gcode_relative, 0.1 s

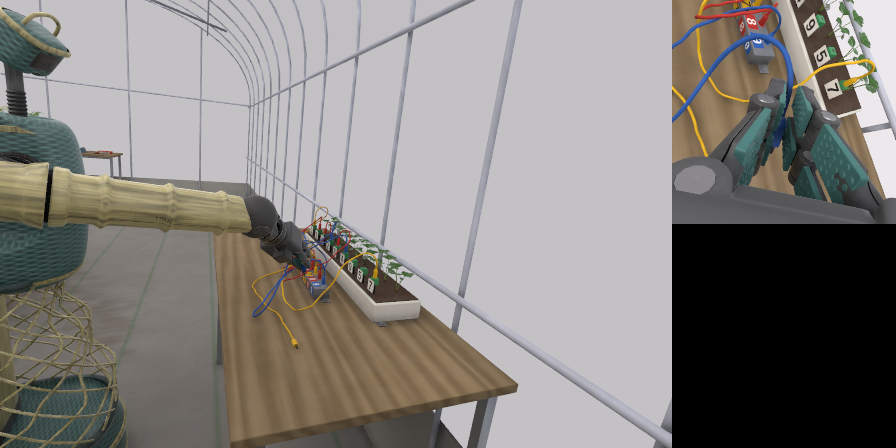R 769 -548 201, 63 50 -59, 76 -54 36, 10. Base. Camera 486 -1358 498, 40 89 -23, 92 -39 10

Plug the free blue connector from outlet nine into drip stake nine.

G91 G1 X8.6 Y22.5 Z3.4 A2.5 B-1.4 C-2.8 S0.0
